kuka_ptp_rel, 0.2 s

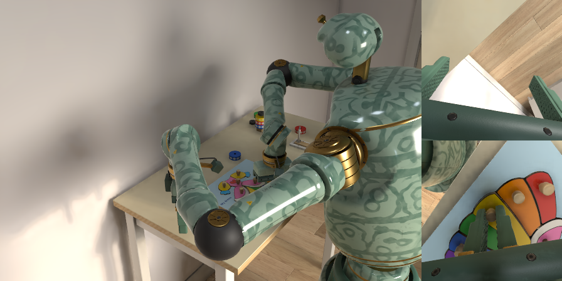R joints 107 -1 -106 115 -121 86 -44, 323 62 37, -1 5 -100, 70 72 2, 13. L joints 85 73 -65 122 130 -122 -63, 442 343 126, 0 1 -100, -47 88 1, 110. Torso joints 197. Base. Camera -79 1041 826, 46 -74 -49, -85 -52 -3

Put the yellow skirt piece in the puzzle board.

R: PTP_REL {A1 -0.35, A2 -0.13, A3 -0.41, A4 -0.25, A5 -0.34, A6 -0.28, A7 0.11}
R: GRIP(9.2)
